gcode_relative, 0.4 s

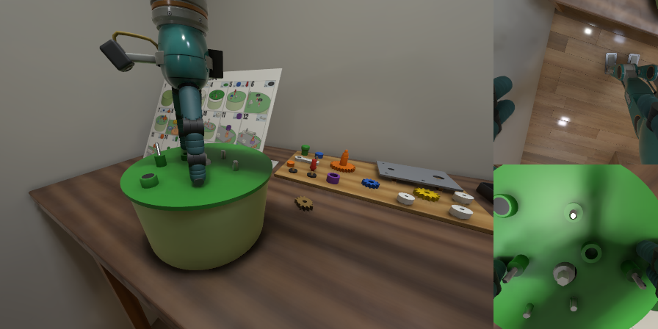R 406 158 131, -2 4 -100, 83 56 1, 122, tips 0 -73 145, 12 62 148, -12 72 146. L 233 419 302, 1 0 -100, -1 -100 0, 112, tips 0 65 146, 12 -64 147, -12 -64 147. Base. Head 14 24. Camera 197 22 215, 89 22 -41, 24 -97 0

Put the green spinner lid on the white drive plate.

T1 G91 G1 X0.1 Y0.1 Z6.8 A0.0 B0.0 C0.0 S126.1
T1 M100 (thumb) 0.0 2.7 0.7
T1 M100 (index) 0.0 -2.0 0.5
T1 M100 (middle) 0.0 -4.4 0.2
